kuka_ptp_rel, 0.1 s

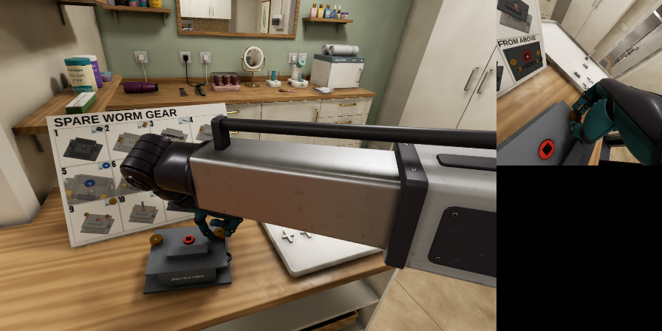R joints -70 83 199 -29 -107 128, 348 544 911, 0 0 -100, 49 -87 0, 21, tips 15 27 122, 24 64 123, 6 63 124, -8 28 65, -17 31 57. Torso joints 696. Base. Camera -37 476 1297, 87 3 -50, 6 -100 4

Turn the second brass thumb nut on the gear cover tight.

PTP_REL {A1 -0.66, A2 -0.22, A3 -20.4, A4 -2.76, A5 5.72, A6 -8.63}
GRIP(22.2)
SET_index({index_x 0.2, index_y 1.3, index_z 0.2})
